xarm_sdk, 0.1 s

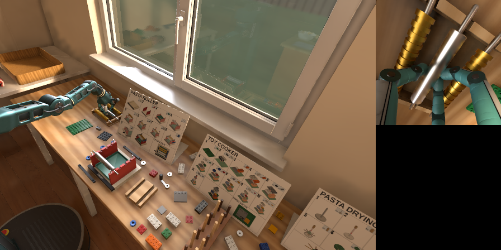R 703 193 29, 0 0 -100, -100 2 0, 18, tips 0 -29 153, 11 6 148, -8 5 153. Base. Camera 128 -872 918, 63 43 -64, 63 -77 10
arm.set_servo_cartesian([703.4, 193.0, 29.4, 179.8, -0.3, -90.9])
arm.set_gripper_position(102)
arm.move_thumb(0.0, -29.1, 152.7)
arm.move_index(10.8, 6.2, 147.7)
arm.move_middle(-8.5, 4.9, 152.7)
base.move(0.0, 0.0, 0.0)

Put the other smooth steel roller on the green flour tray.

arm.set_servo_cartesian([704.3, 192.4, 32.3, 180.0, -0.2, -91.0])
arm.set_gripper_position(98)
arm.move_thumb(0.0, 3.4, 135.9)
arm.move_index(-13.2, -7.8, 129.7)
arm.move_middle(26.5, -15.1, 119.7)
base.move(0.2, 0.0, 0.0)
